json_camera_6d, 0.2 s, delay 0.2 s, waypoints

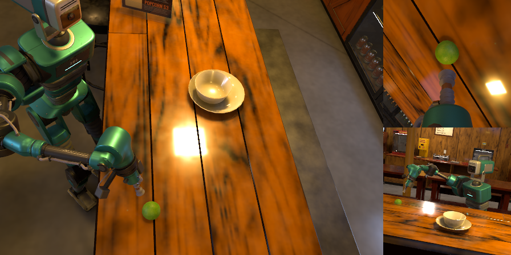R -140 179 904, 25 76 60, -91 -2 41, 40. Camera 2007, 12 -56 -82
{"arm": {"position": [-0.140, 0.179, 0.904], "rotation": [-0.321, 0.651, -0.688, -0.913, -0.019, 0.408], "gripper": 0.040}}

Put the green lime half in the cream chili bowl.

{"arm": {"position": [-0.136, 0.185, 0.910], "rotation": [-0.313, 0.653, -0.689, -0.915, -0.012, 0.404], "gripper": 0.040}}
